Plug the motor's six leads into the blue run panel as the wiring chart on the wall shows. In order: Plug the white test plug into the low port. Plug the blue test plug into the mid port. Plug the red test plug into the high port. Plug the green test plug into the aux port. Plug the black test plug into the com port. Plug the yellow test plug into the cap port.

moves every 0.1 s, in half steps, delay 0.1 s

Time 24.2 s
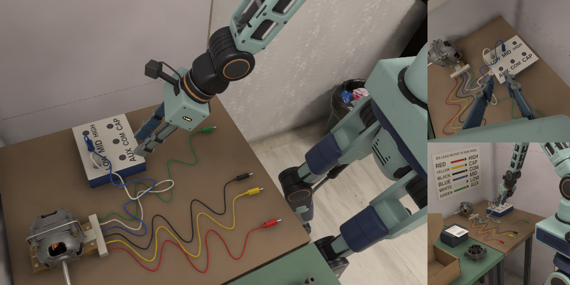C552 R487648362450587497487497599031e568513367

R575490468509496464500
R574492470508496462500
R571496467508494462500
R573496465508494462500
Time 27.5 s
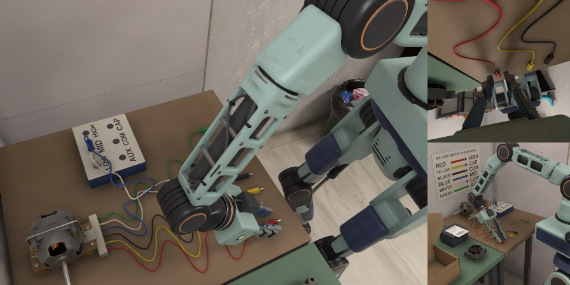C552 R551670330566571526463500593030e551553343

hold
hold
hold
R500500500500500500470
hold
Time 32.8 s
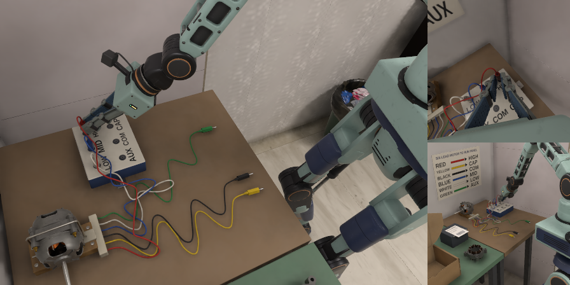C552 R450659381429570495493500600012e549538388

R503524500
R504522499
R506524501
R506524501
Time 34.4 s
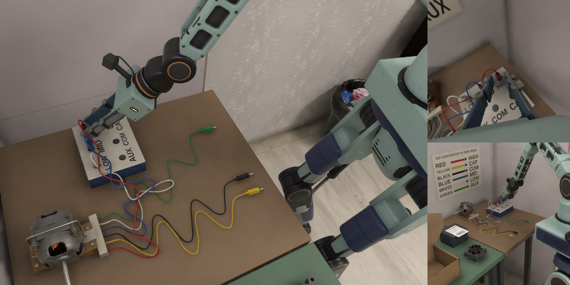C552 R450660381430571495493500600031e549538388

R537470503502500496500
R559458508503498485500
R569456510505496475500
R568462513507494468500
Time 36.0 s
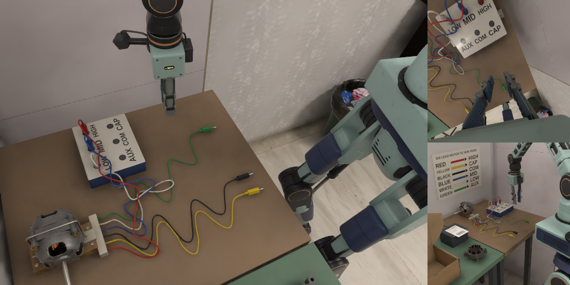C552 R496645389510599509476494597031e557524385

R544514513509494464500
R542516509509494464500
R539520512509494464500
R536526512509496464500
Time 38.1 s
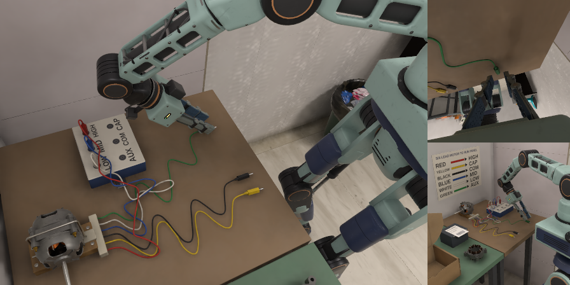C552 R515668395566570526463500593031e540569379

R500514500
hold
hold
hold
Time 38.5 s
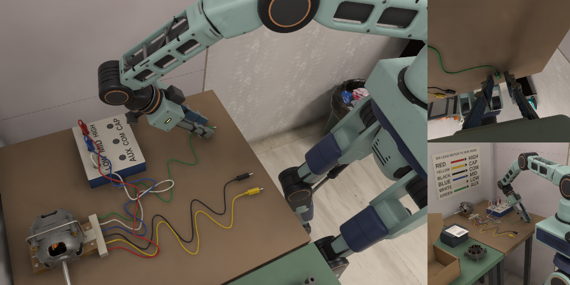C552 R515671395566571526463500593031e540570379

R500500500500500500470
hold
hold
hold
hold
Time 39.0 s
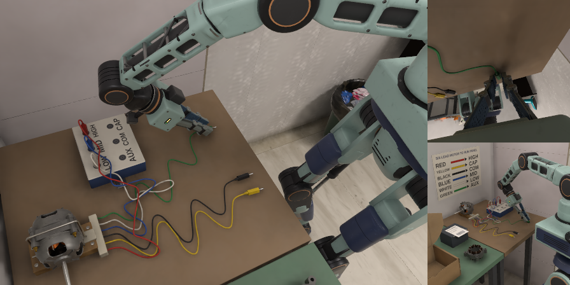C552 R515671395566571526463500593013e540570379

hold
R500492500
R499476498500500503500
R493456495498502510500
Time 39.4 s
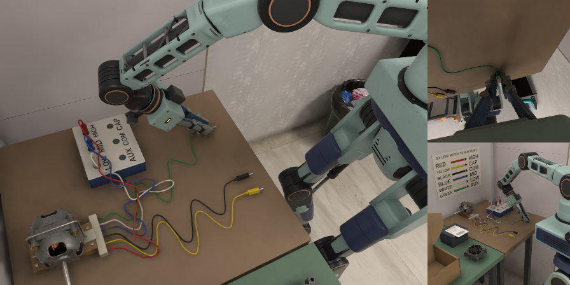C552 R515670395566571526463500593012e540567379

R485440489494504524500
R479436484493504532500
R473438481491506536500
R471450477490506535500
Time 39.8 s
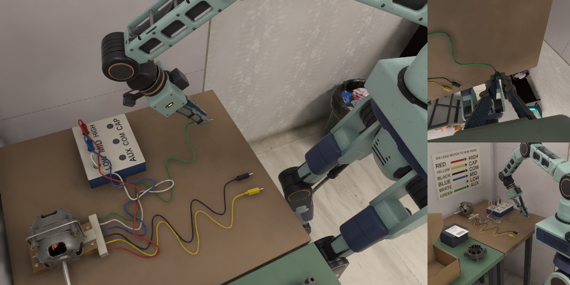C552 R511657392552583522465497594012e546544380

R468458477490506535500
R467464476491504536500
R465468474490506537500
R465470474490506537500
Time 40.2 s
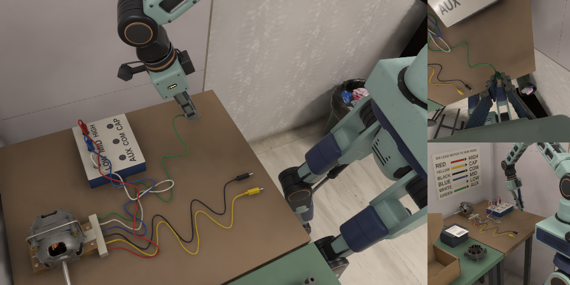C552 R505649387528595514470495595012e555527382

R463474474490506537500
R464478473491504536500
R464482473491504536500
R464484473491506536500
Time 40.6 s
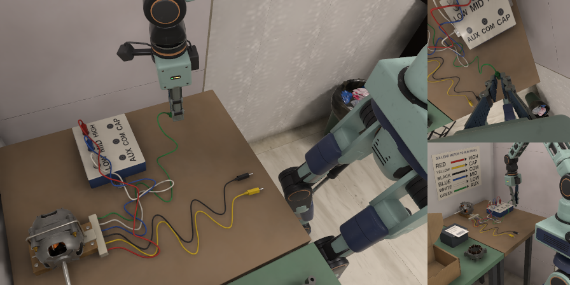C552 R497644381501600507475494597012e563516382

R463488474490506537500
R461492472490504537500
R464494473490504537500
R464498473491506536500
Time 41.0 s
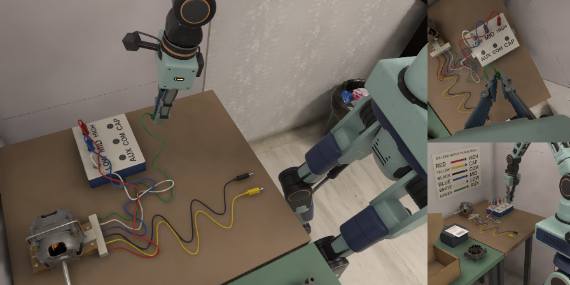C552 R489642376474597500481495598012e568511381

R464502473491506536500
R466510471491504536500
R465514474490504537500
R467520476490504537500
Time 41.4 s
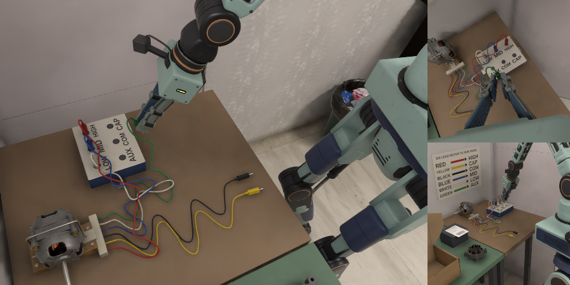C552 R481643370449586496486497599012e567512377

R471528477491506536500e467538460
R476538481495504528500e461546460
R483544486497502515500e463548474
R488544492
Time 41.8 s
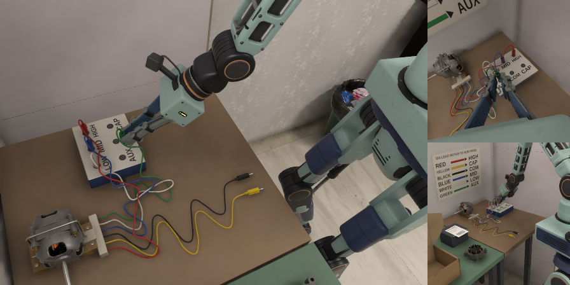C552 R475649365431572493490499599012e560521370

R495534497498500501500
R499518498
hold
hold
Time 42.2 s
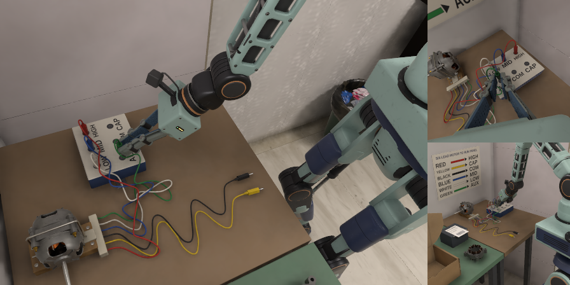C552 R474656365430571493490500599012e557525370

hold
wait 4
R501506502498500501500
R501510502
R501514502498500501500
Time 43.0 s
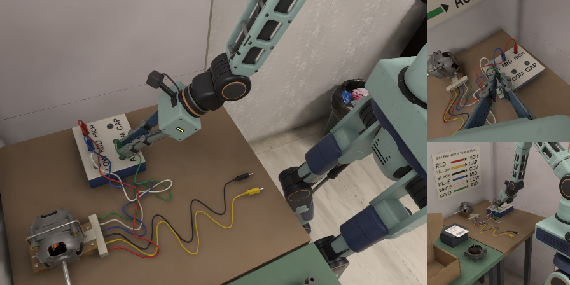C552 R474657365430571492490501599012e556526370

R500514500
R500514500
R501516502
R503520500
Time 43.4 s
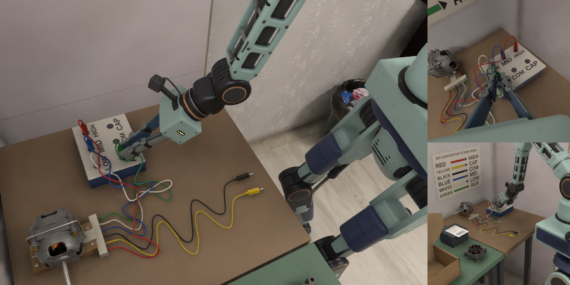C552 R474659365429570492490501599012e554528370

R504522502
R506522501
R506524501
R506524501
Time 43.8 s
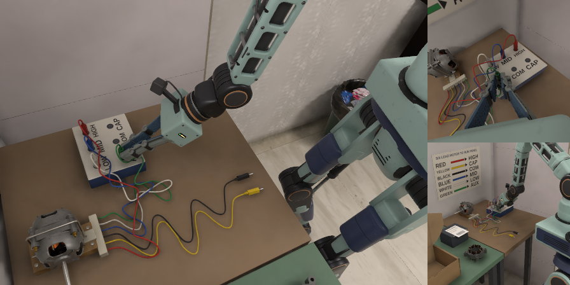C552 R474661365428569492490501599012e553530370

R504516502
R503506500
R500496500
R500494500
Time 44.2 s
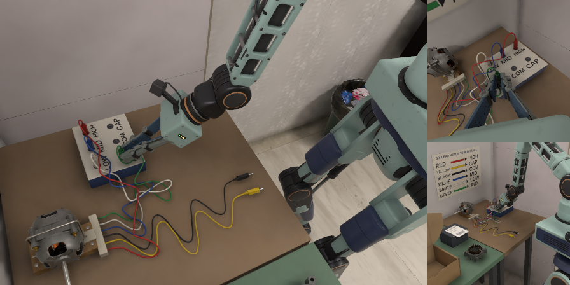C552 R474661365429570492490501599012e554530370

hold
hold
R500494500500500500518
hold
hold
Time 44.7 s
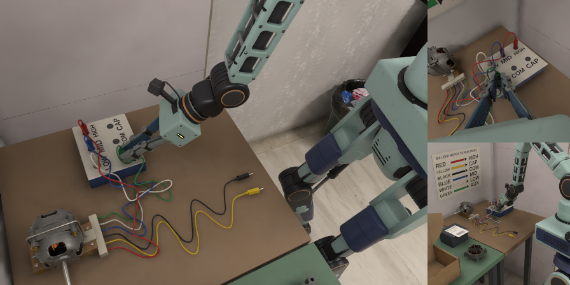C552 R474661365430571492490501599015e554529370

hold
hold
hold
R507496502
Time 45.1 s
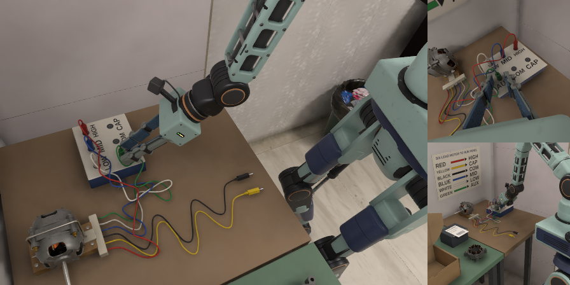C552 R474660365430571492490501599030e554529370

R518486503
R537470503502500496500
R558456501504498486500
R570454499508496475500
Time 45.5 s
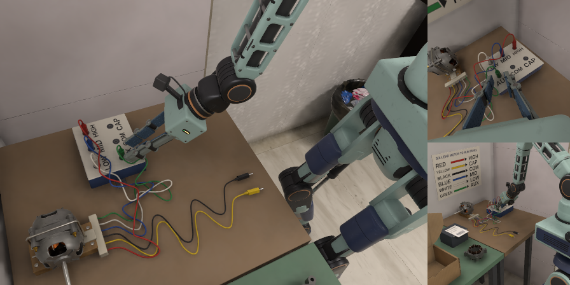C552 R480656366432573493490500599030e560521371

R568464498509494467500
R564472499509494464500
R561478498510494463500
R559482495510494463500
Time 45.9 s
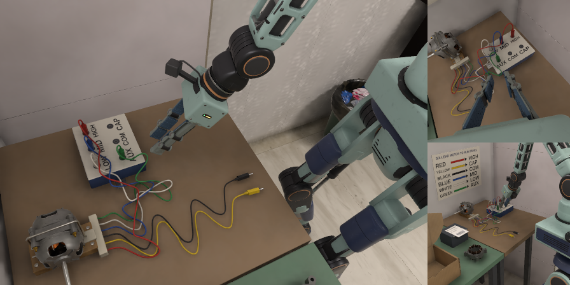C552 R495648365450587495486497599030e571509372

R555488494510494463500
R551492496510494463500
R550494495510494463500
R549498493510494463500
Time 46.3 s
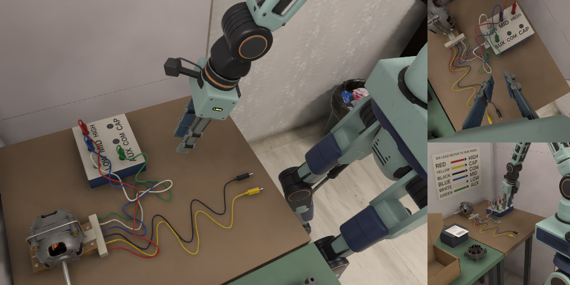C552 R507645364475597500480495598030e574507371

R547500494510494463500
R546504496509494461500
R545506494510494463500
R543508493510494463500
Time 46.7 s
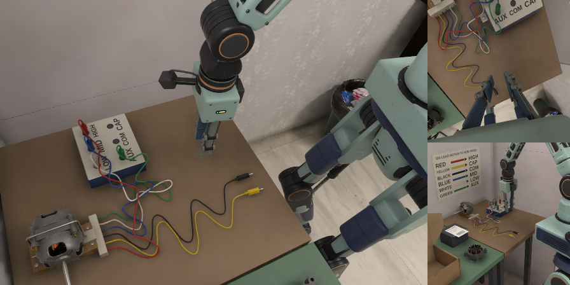C552 R517645363503600507474494596030e570510369

R542510494509494464500
R540514495509494464500
R539518494509494464500
R538522492512494464500
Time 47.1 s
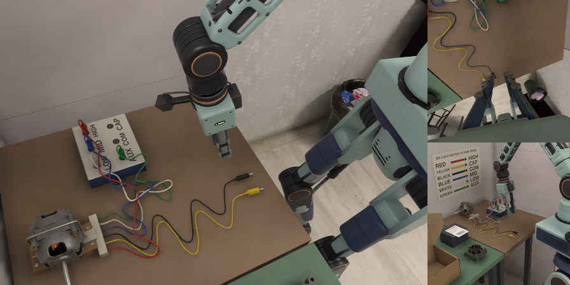C552 R526647361529595515468495595030e562519366

R536526493512494464500
R533530496509494464500
R531536497509494464500
R526542497508496470500
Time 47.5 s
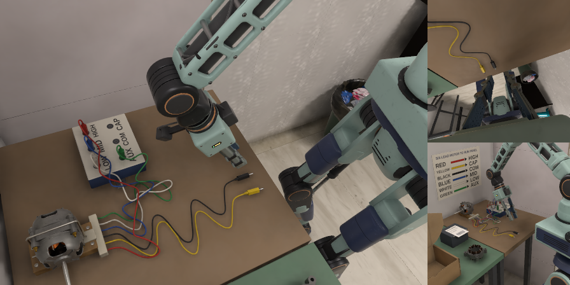C552 R533653360553582523462498593030e552535361

R520546496508496475500
R512540498504498483500
R507532499
R503520500
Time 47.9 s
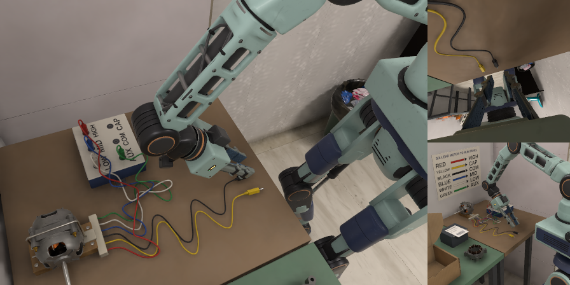C552 R537662359565571528460500592030e547548359

R500508500500500500500
hold
R500500500
hold
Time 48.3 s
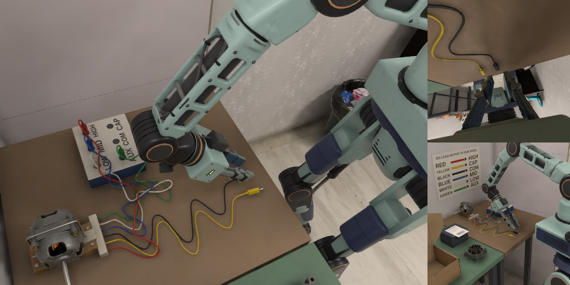C552 R537664359565570528460500592030e547549359

hold
hold
R500512500500498500500
R501524502
R503528500
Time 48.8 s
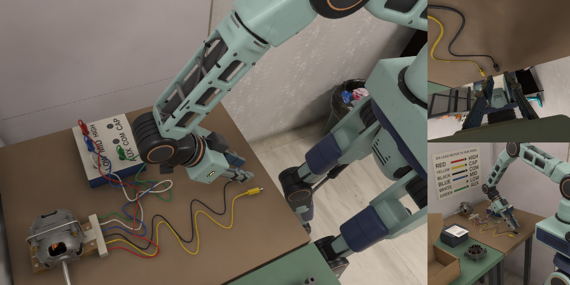C552 R537666359565570529459500591030e546551358

R501528502
R500522500
R500514500
R500506500
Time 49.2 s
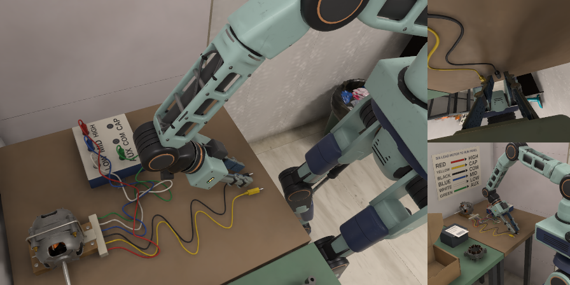C552 R538671360565570529459500591030e545555358

hold
hold
R500500500500500500470
hold
hold
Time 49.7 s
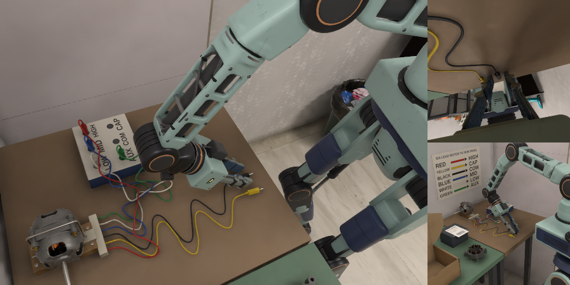C552 R537671360565570529459500591024e545555358

hold
hold
hold
R500496500
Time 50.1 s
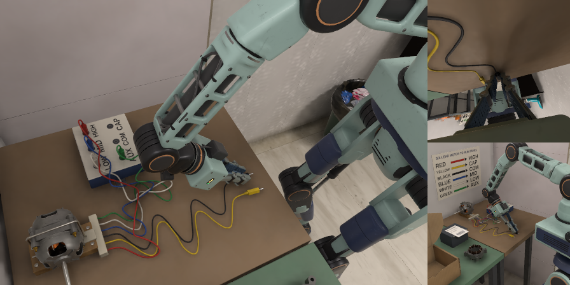C552 R537671360565570529459500591012e545555358

R497482500500500503500
R493466501499500506500
R483448504496502517500
R472438507493504526500
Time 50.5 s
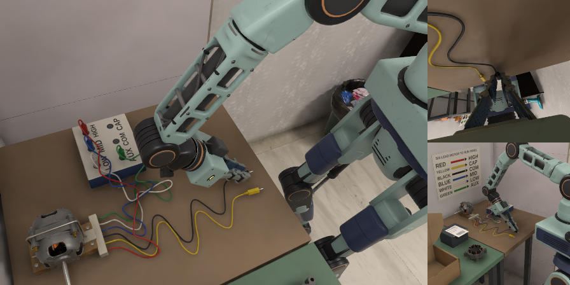C552 R536666360562573528459499591012e548546359

R461436509491506533500
R452444508491508536500
R449456511490508535500
R445460512491506536500
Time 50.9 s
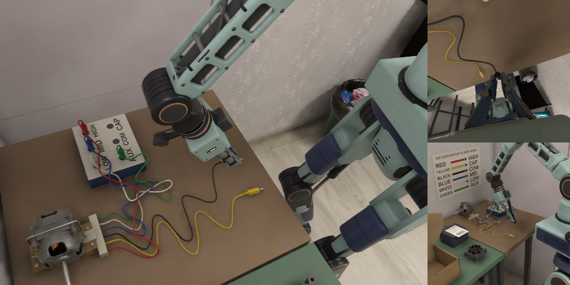C552 R528654362543588521465495593012e557527364

R443466513491506536500
R443470513491506536500
R442474515491506536500
R441476513491506536500
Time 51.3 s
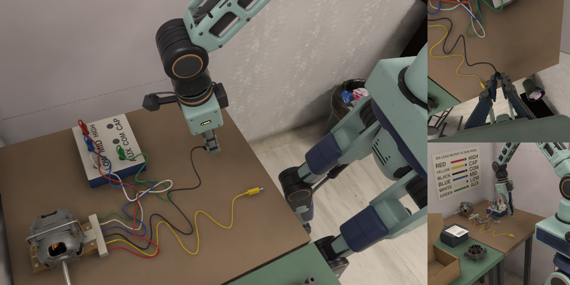C552 R515647365518598513471493595012e565516369

R439482514490506537500
R438484516490508537500
R439486514490508537500
R439490512491506536500
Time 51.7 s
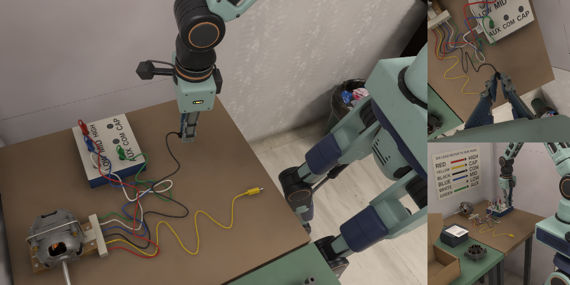C552 R502643368491599505478493597012e569510373

R438492513492506538500
R438496516491506539500
R439500517490506537500
R440506516491506536500
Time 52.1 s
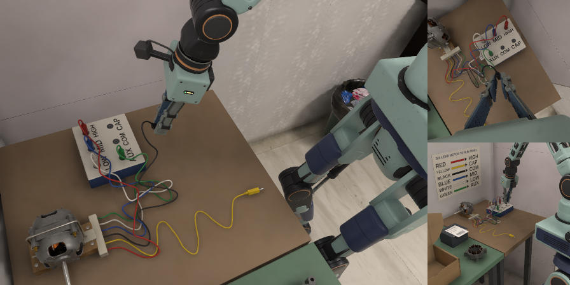C552 R489642371464593500485494599012e570510376

R441510513491506536500
R445518512490506537500
R448526512491506536500
R453536513491506533500
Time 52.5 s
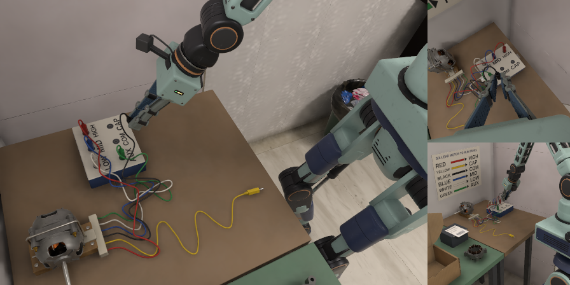C552 R476644374440580496490498600012e564516379

R464542510495504522500
R475546505496502511500
R487540503
R496528501
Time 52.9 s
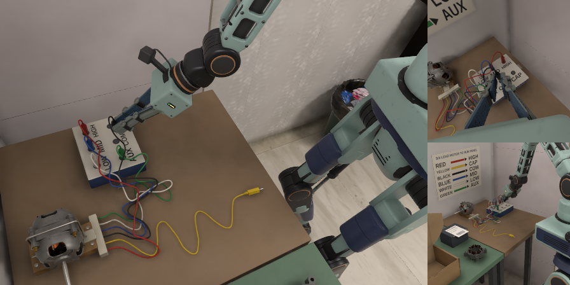C552 R469653376430571495493500600012e556525381

hold
R502504499
hold
hold
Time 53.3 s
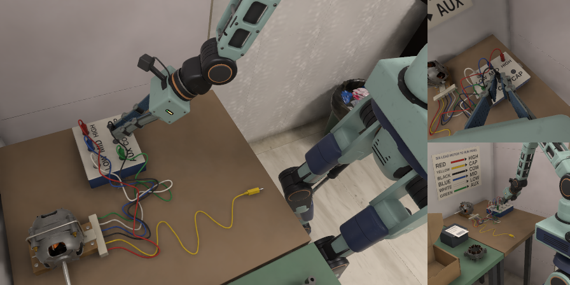C552 R469656376430571495493500600012e555527381

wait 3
R500506500
R499512498
R499514498
R500514500
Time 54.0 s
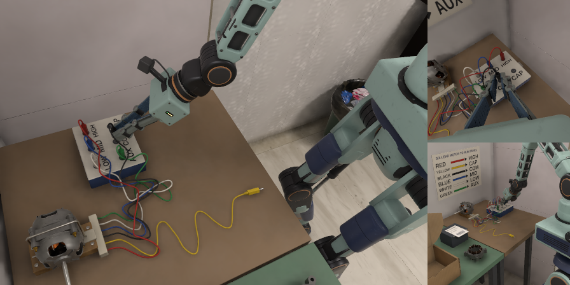C552 R468658376430571495493500600012e554528381

R500516500
R502516499
R503520500500500500500
R503522500
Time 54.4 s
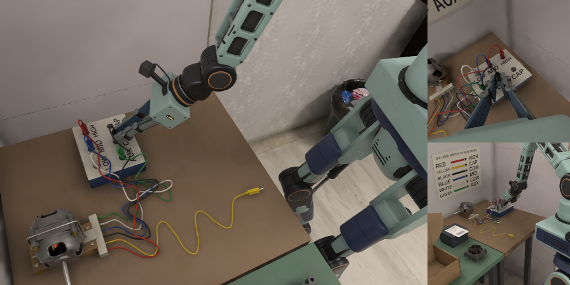C552 R468660376429570495493500600012e552530381

R506522501
R504526499
hold
hold
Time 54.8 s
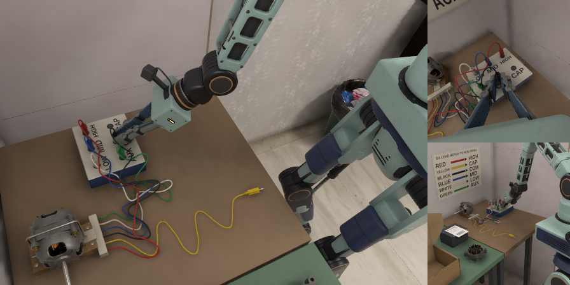C552 R468661376428569495493500600012e551532381

R503506500
R500498500
R500496500
R500496500
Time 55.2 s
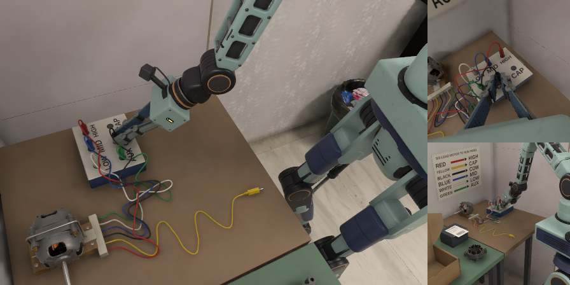C552 R468661376430571495493500600012e552531381

hold
hold
R500496500500500500518
hold
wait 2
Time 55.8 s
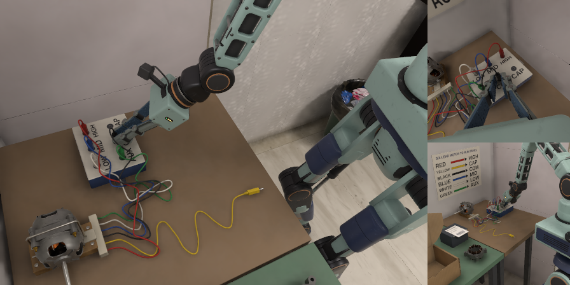C552 R468660376430571495493500600025e552531381

hold
hold
R507494499
R518484500
